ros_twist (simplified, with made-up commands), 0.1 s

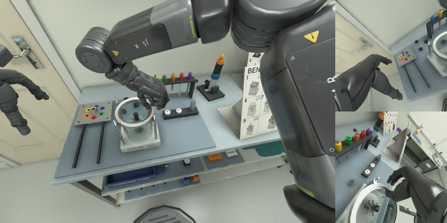R 450 -46 982, -3 -1 -100, 0 -100 1, 19, tips 15 30 125, 23 63 125, 6 64 126, -10 40 66, -21 39 60. L 414 248 1057, 0 0 -100, -100 -9 0, 96, tips 15 12 123, 24 -101 126, 6 -106 125, -10 -40 68, -21 -38 63. Base. Head -13 41. Camera 132 -16 1302, 65 -16 -74, -22 -98 3

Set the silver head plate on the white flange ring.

right_twist: {linear: {x: 0.007, y: -0.009, z: 0.040}, angular: {x: 0.00, y: 0.00, z: 0.00}}
right_gripper: {position: 0.019}
right_thumb: {thumb_x: 0.000, thumb_y: 0.000, thumb_z: 0.000}
right_index: {index_x: 0.000, index_y: 0.000, index_z: 0.000}
right_middle: {middle_x: 0.000, middle_y: 0.000, middle_z: 0.000}
right_ring: {ring_x: 0.000, ring_y: 0.000, ring_z: 0.000}
right_little: {little_x: 0.000, little_y: 0.000, little_z: 0.000}
left_twist: {linear: {x: 0.000, y: 0.000, z: 0.000}, angular: {x: 0.00, y: 0.00, z: 0.00}}
left_gripper: {position: 0.094}
left_thumb: {thumb_x: 0.000, thumb_y: -0.082, thumb_z: 0.021}
left_index: {index_x: -0.004, index_y: 0.052, index_z: 0.016}
left_middle: {middle_x: -0.001, middle_y: 0.032, middle_z: 0.000}
left_ring: {ring_x: 0.000, ring_y: 0.000, ring_z: 0.000}
left_little: {little_x: 0.004, little_y: -0.011, little_z: -0.037}
cmd_vel: {linear: {x: 0.000, y: 0.000}, angular: {z: 0.00}}
head: {pan: 0.00, tilt: 0.00}
